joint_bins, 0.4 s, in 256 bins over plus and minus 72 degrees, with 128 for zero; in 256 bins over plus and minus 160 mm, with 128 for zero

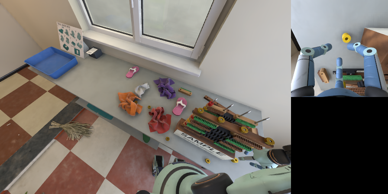R joints 65 37 122 21 19 -125, 146 -372 75, 0 1 -100, 77 64 0, 46, tips 0 -31 146, 27 16 146, -27 15 147. Torso joints 277. Base. Camera 42 220 774, 54 8 -84, 14 -99 0

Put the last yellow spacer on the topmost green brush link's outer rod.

129 132 128 134 125 121 83 128 128 128 128 128 128 128 128 128 128 128 128 128
